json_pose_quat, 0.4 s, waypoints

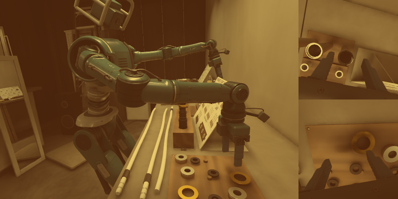R 553 -332 67, 0 1 -100, 19 -98 -1, 72. L 650 307 252, 26 0 -96, 0 -100 0, 56. Base. Camera 394 -874 388, -18 96 -23, 98 16 -7
{"right": {"position": [0.553, -0.332, 0.067], "rotation": [0.004, -0.996, -0.094, -0.002], "gripper": 0.072}, "left": {"position": [0.650, 0.307, 0.252], "rotation": [0.000, 0.991, 0.000, 0.133], "gripper": 0.056}, "base": [0.000, 0.000, 0.000]}

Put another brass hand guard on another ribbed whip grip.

{"right": {"position": [0.572, -0.370, 0.053], "rotation": [0.007, -0.996, -0.093, -0.001]}, "left": {"position": [0.649, 0.307, 0.251], "rotation": [0.000, 0.991, -0.001, 0.133]}}
